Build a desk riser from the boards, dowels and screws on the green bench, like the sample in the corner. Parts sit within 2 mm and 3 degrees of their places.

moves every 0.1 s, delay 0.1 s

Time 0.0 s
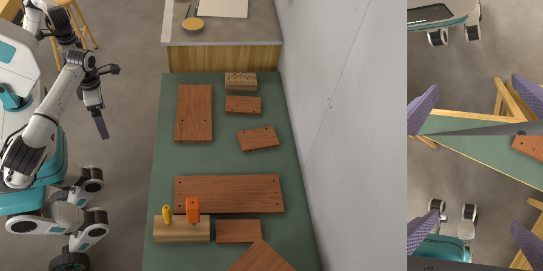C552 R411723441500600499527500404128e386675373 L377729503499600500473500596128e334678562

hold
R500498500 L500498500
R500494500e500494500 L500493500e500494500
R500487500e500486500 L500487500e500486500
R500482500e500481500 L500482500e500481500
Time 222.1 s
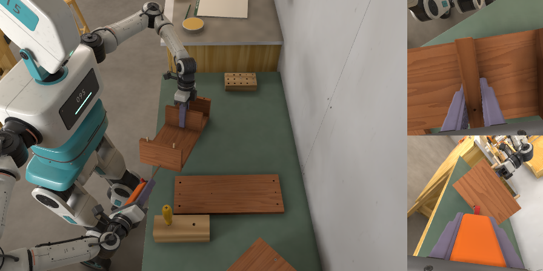C552 R447760403529528592575435496042e366705317 L473781486490596474529528592018e443702568

R499501516
R499502516 L493490480
R499502516
hold
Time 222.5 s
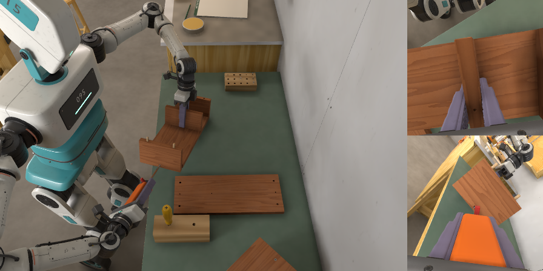C552 R447760403529528591575434496042e366705317 L473781486490596474529528592018e443702568

hold
hold
hold
R499501516
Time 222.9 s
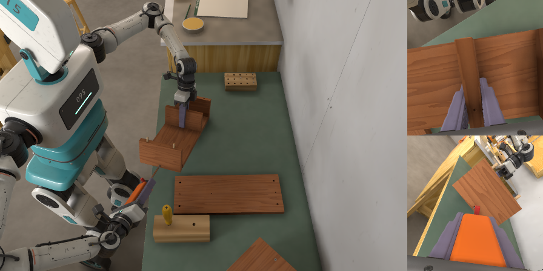C552 R447760404529528591575434496042e366705317 L473781486490596474529528591018e444702568

R499502516
R499502517
hold
R499501517
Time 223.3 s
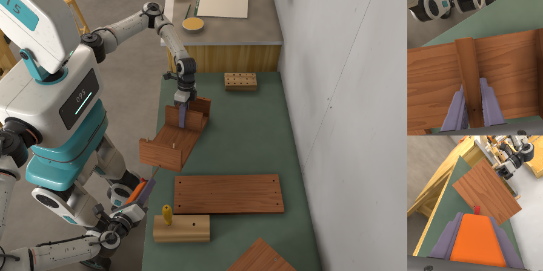C552 R448760404530528591575434496042e366706317 L473781486490596474529528592018e444702568

hold
R499501517
hold
R499502517
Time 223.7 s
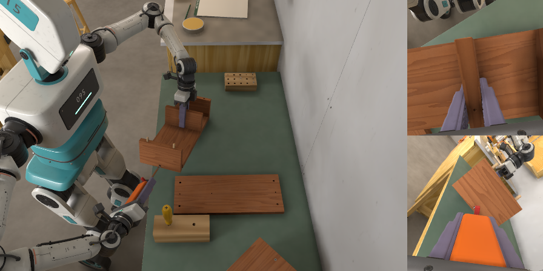C552 R448760405529528591575434496042e367706317 L473781486490596474529528592018e443702568

hold
hold
R499501517
hold
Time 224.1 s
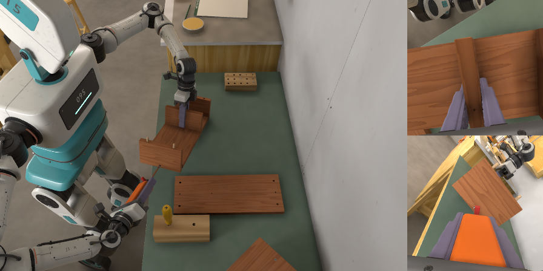C552 R448760405529528591575434496042e367706317 L473781486490596474529528592018e443702568

R499501517
R500502517
hold
hold
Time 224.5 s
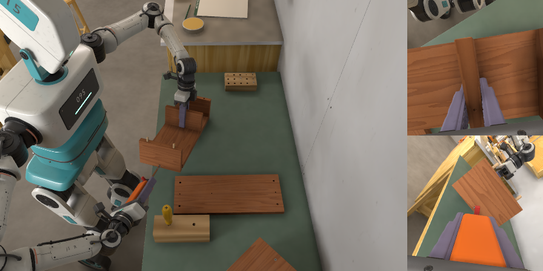C552 R448760405529528591575434496042e367706317 L473781486490596474529528592018e443702568

R499501517
hold
hold
hold
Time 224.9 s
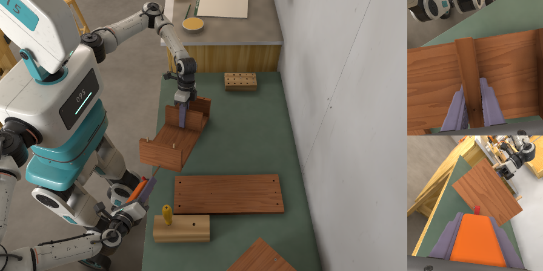C552 R448760406529528591575434496042e367706317 L473781486490596474529528592018e443702568

hold
hold
R499501516
R499502517
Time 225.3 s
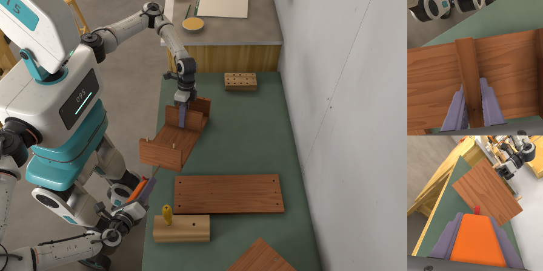C552 R448760406529528591575434496042e367706317 L473781486490596474529528592018e444702568

hold
R500501517
hold
hold
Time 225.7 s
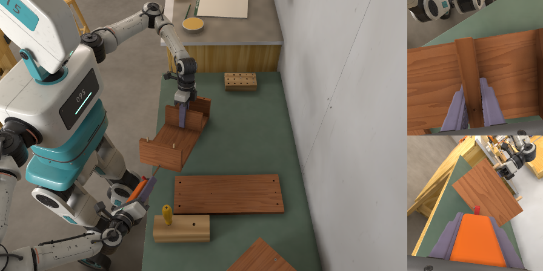C552 R448761406529528591575434496042e368706317 L473781486489596474529528592018e444702568

R499502517
hold
hold
R499501517
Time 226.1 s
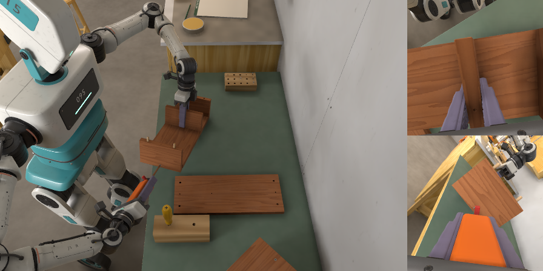C552 R448761406529528591575434496042e368706317 L473781486489596474529528592018e444702568

R499501517
R499501517
R500501517
hold
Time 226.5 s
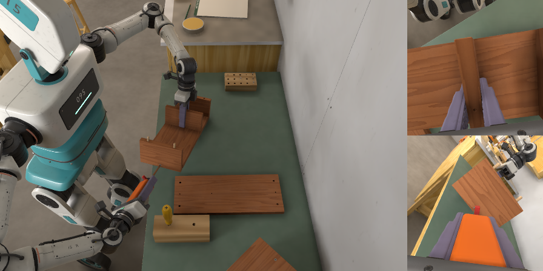C552 R448761407529528591575434496042e368706317 L473781486489596474529528592018e444702568

R499501517
R499501518
hold
hold
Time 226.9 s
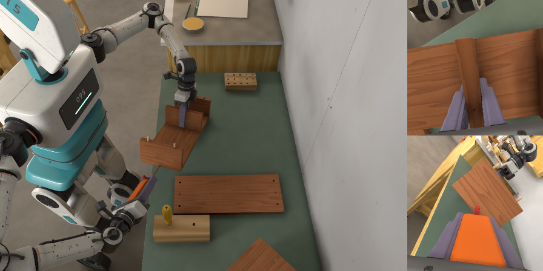C552 R449761407529528591575433497042e369706317 L473781486489596474529528592018e444702568

hold
hold
R499501516
hold
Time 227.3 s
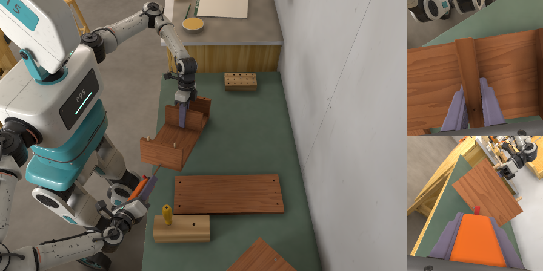C552 R449761407529528591575433497042e369706317 L473781486489596474529528592018e444702568

R499501517
hold
R499501517
hold
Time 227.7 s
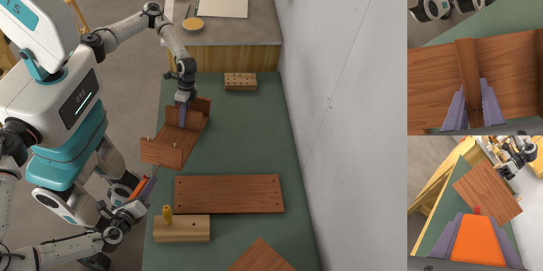C552 R449761408529528591574433497042e369707317 L473781486489596474529528592018e444702568

R500502517
hold
hold
hold
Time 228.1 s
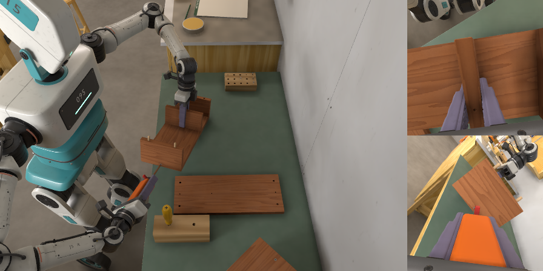C552 R449761408529528591574433497042e369707317 L473781486489596474529528592018e444702568

hold
hold
hold
hold
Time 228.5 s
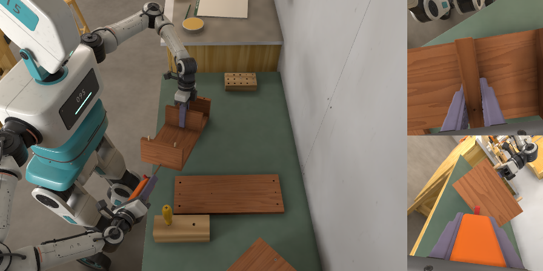C552 R449761408529528591574433497042e369707317 L473781486489596474529528592018e444702568

R499501517
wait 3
R499501517
hold
hold
R499501515
R499501513501499502500
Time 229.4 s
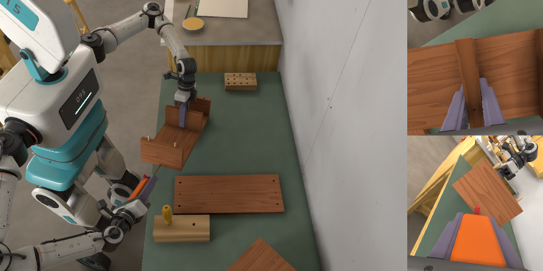C552 R449761408529528591575433497042e369707317 L473781486489596474529528592018e444702568

R499500508501500501500
R499499503501500501500
R497498497500500501500 L494491484
R496498491 L495492489490502502500
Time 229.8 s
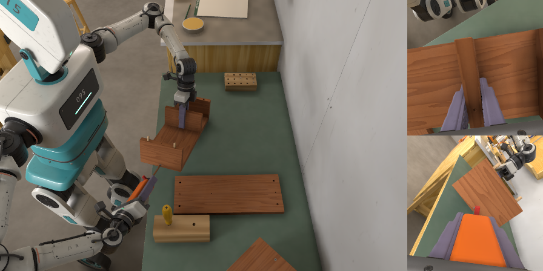C552 R448760406529527592574433496042e368707317 L473781484489596472529529591018e444702568

R495498487 L498494496493501501500
R495498483 L500496503496500500500
R496496487498500500500 L502497506497500500500e496497502
R497497494 L503499508500499499500e498495501
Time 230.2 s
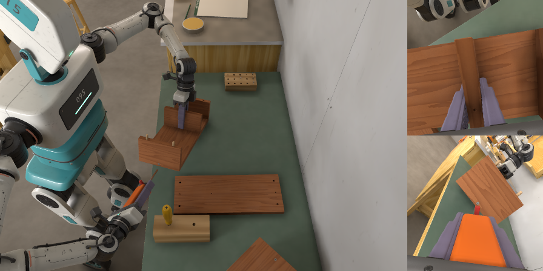C552 R446759400530528591575433496042e364705316 L473780484489595471529531590017e444702568

R499499497e497500500 L502497505e499498501
Re500499500 L500494502498500500500
L500489502498498501500
L501485504499495501500
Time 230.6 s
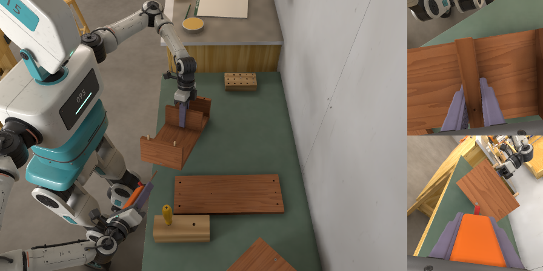C552 R446758399529528591574433497042e363705316 L474780486490596473529528592017e443701568

L504488509501489502500
L506493513503484503500
L509498517504479504500
L510500519504478504500
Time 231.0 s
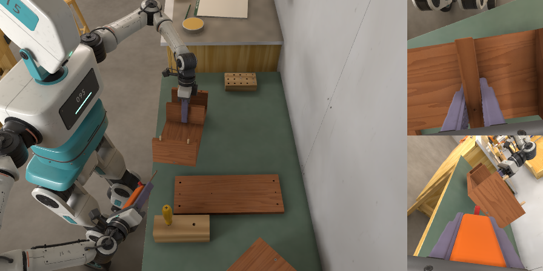C552 R446759399529528591574433497042e363705316 L476777491493597478508522597017e442699569

L510501520504478503500
L509501519504478502500
R499499500 L509502519504478501500
L510502519504477500500
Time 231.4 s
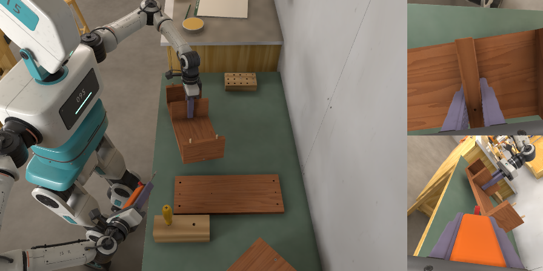C552 R446759399529528591574433497042e363705316 L480780500495599486471511595017e441700570

L510501519504477499500
L509501518503478499500
L508504516503481499500
L507507514502484498500
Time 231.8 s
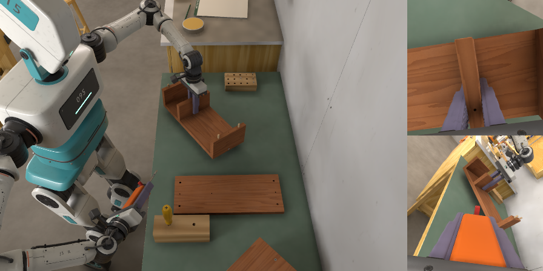C552 R446759399529528591574433497042e363705316 L485783509498600494439503579017e441700570

L504510508501490498500
L502511503499496498500
L500507499
L501501499
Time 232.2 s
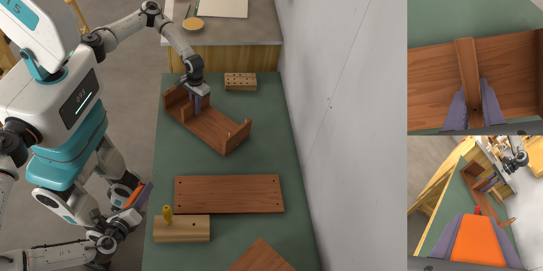C552 R446759399529528591574433497042e363705316 L486789512498600498429500570017e441702570

L500499499
hold
hold
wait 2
L500496500497501499500
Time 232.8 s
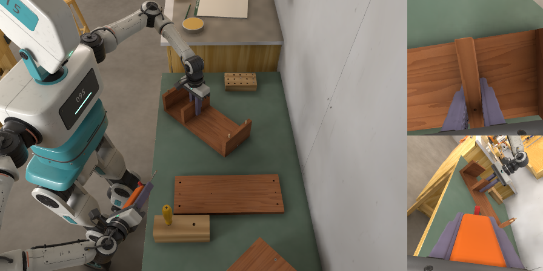C552 R446759399529528591574433497042e363705316 L486789512499600499429500571017e442702569

hold
hold
hold
L500496500497501499500
hold
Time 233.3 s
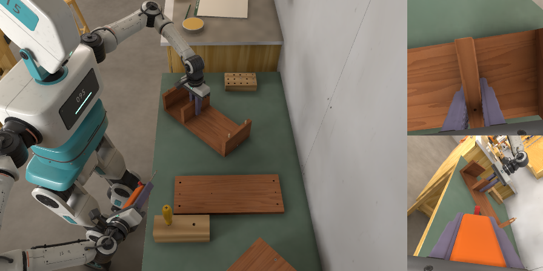C552 R446759399529528591574433497042e363705316 L486789512498600498429500571017e442702570

L500496500
hold
hold
L500495500497501499500
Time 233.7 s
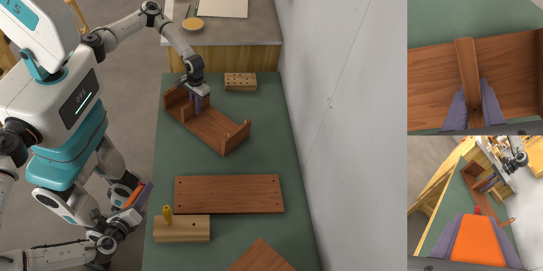C552 R446759399529528591574433497042e363705316 L486789512498600498430500571017e441702570

hold
hold
hold
L500500499501499499514
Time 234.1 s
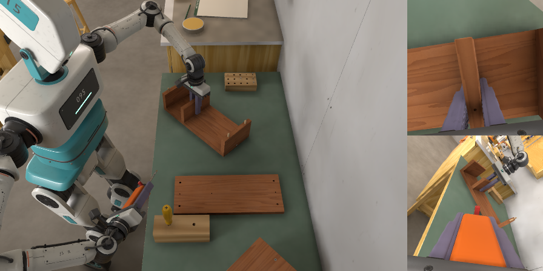C552 R446759399529528591574433497042e363705316 L486789513497600497431500572017e441702570

hold
hold
hold
hold
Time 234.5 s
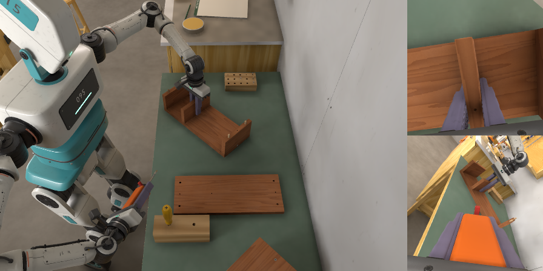C552 R446759399529528591574433497042e363705316 L487789512499600499430500571026e442702569

hold
L499501500
R503493499497500502500 L500496499500498499500
R506485497493501505500 L500489498
